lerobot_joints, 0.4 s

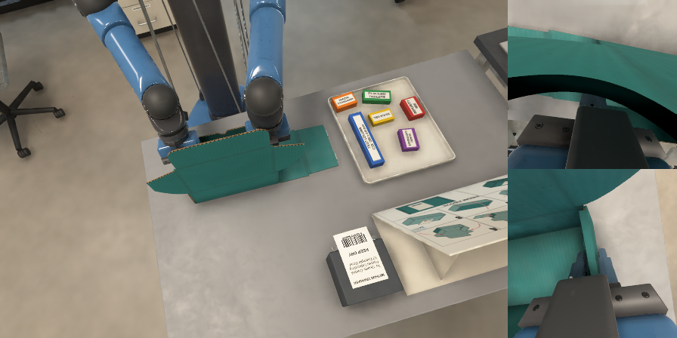R joints -21 -4 89 -9 -62 23, 474 -92 32, 42 2 -91, 2 -100 -1, 23. L joints -14 6 85 0 -92 15, 462 120 55, 0 0 -100, 2 -100 0, 2. Torso joints 799. Base. Camera 862 73 805, -43 0 -90, 19 98 -10
{"right_j1.pos": -21.4, "right_j2.pos": -4.1, "right_j3.pos": 89.3, "right_j4.pos": -8.5, "right_j5.pos": -61.9, "right_j6.pos": 22.7, "right_grip.pos": 25, "left_j1.pos": -14.1, "left_j2.pos": 6.2, "left_j3.pos": 85.5, "left_j4.pos": -0.1, "left_j5.pos": -91.7, "left_j6.pos": 15.3, "left_grip.pos": 2, "t1.pos": 798.5, "forward.pos": 0.0, "left.pos": 0.0, "turn_left.pos": 0.0}

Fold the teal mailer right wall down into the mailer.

{"right_j1.pos": -21.7, "right_j2.pos": -6.5, "right_j3.pos": 89.8, "right_j4.pos": -12.4, "right_j5.pos": -55.4, "right_j6.pos": 24.9, "right_grip.pos": 9, "left_j1.pos": -14.3, "left_j2.pos": 6.2, "left_j3.pos": 85.0, "left_j4.pos": -0.1, "left_j5.pos": -91.3, "left_j6.pos": 15.3, "left_grip.pos": 0, "t1.pos": 798.0, "forward.pos": 0.0, "left.pos": 0.0, "turn_left.pos": 0.0}
